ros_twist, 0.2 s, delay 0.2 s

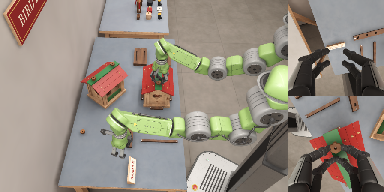R 603 -41 229, 0 -1 -100, 99 15 0, 20, tips 17 -18 146, 18 17 146, -18 4 146, -18 -6 146. L 528 452 251, 0 0 -100, 24 -97 0, 34, tips 18 25 146, 18 -25 147, -18 -25 147, -18 25 147. Base. Camera 199 816 1254, 32 -54 -78, -85 -53 1

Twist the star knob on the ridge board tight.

right_twist: {linear: {x: -0.012, y: 0.001, z: 0.000}, angular: {x: 0.02, y: -0.03, z: -0.49}}
right_gripper: {position: 0.005}
right_thumb: {thumb_x: 0.000, thumb_y: 0.000, thumb_z: 0.000}
right_index: {index_x: 0.000, index_y: 0.000, index_z: 0.000}
right_middle: {middle_x: 0.000, middle_y: 0.000, middle_z: 0.000}
right_ring: {ring_x: 0.000, ring_y: 0.000, ring_z: 0.000}
left_twist: {linear: {x: 0.000, y: 0.000, z: 0.000}, angular: {x: 0.00, y: 0.00, z: 0.00}}
left_gripper: {position: 0.034}
left_thumb: {thumb_x: 0.000, thumb_y: 0.000, thumb_z: 0.000}
left_index: {index_x: 0.000, index_y: 0.000, index_z: 0.000}
left_middle: {middle_x: 0.000, middle_y: 0.000, middle_z: 0.000}
left_ring: {ring_x: 0.000, ring_y: 0.000, ring_z: 0.000}
cmd_vel: {linear: {x: 0.000, y: 0.000}, angular: {z: 0.00}}
